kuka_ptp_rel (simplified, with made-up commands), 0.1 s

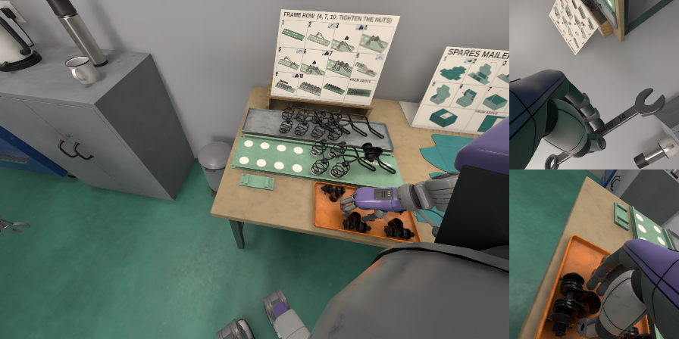R joints 84 113 -128 116 -4 14 48, 159 -404 29, 0 0 -100, 79 61 0, 39, tips 15 20 124, 23 73 125, 6 74 125, -10 40 66. L joints -2 58 13 106 -24 31 -9, 494 345 239, 100 -1 0, 1 100 0, 7, tips 14 -37 125, 22 -59 126, 4 -59 126, -10 -41 66. Torso joints 463. Base. Head -30 55. Camera 134 -36 560, 50 -29 -82, -50 -87 0

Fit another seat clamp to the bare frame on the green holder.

R: GRIP(33.7)
R: SET_thumb({thumb_x -0.1, thumb_y 4.2, thumb_z -0.1})
R: SET_index({index_x -0.1, index_y -3.7, index_z 0.1})
R: SET_middle({middle_x 0.0, middle_y -3.6, middle_z -0.2})
L: GRIP(0.0)
